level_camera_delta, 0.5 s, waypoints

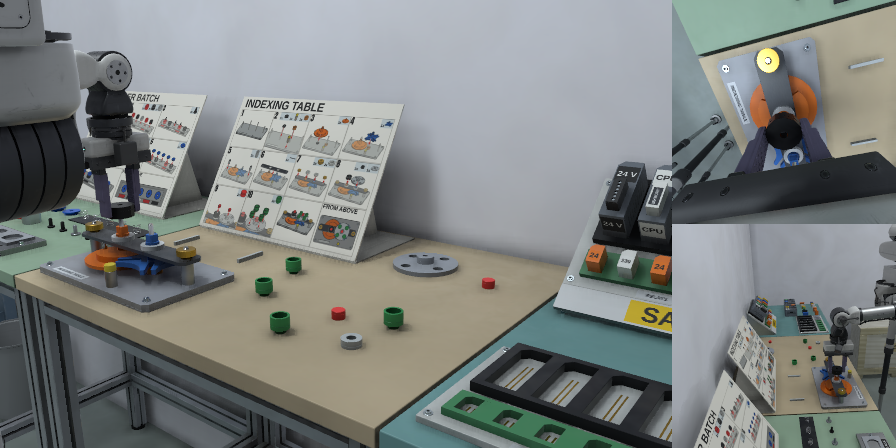R -370 257 1089, 1 100 0, 63 0 77, 44. Base. Camera 368, 0 26 97, 100 2 0

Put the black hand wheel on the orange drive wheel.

R500513500500500500490 B500500500
